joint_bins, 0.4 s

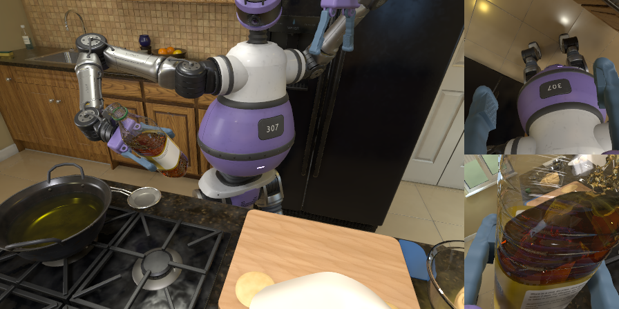R joints 72 136 -97 127 11 47 -80, 290 -445 1110, 79 60 -12, 43 -69 -59, 79. L joints 144 6 -101 74 142 -101 68, 377 -7 1328, 0 0 -100, 0 -100 0, 100. Torso joints 260. Camera 878 -580 1446, -74 43 -51, 49 87 2

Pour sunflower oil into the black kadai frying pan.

143 86 139 139 107 77 94 184 128 128 128 128 128 128 128 255 128
